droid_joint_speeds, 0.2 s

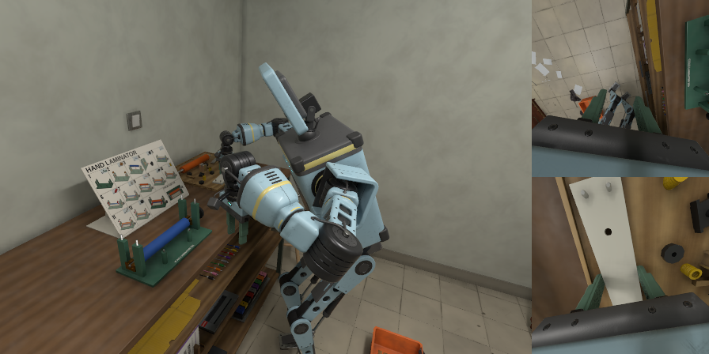R joints 131 90 -116 101 -92 80 -55, 393 -556 21, 0 0 -100, 91 -40 0, 57. L joints 126 71 -75 123 107 -108 -94, 380 338 221, 0 0 -100, 51 -86 0, 48. Torso joints 418. Base. Camera 421 1050 719, -14 -90 -41, -99 13 5

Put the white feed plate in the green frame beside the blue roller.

[0.02, 0.01, 0.04, 0.01, 0.01, 0.07, 0.00, 0.57, 0.00, 0.00, 0.00, 0.00, 0.00, 0.00, 0.00, 0.56, 0.000, 0.000, 0.000, 0.00]
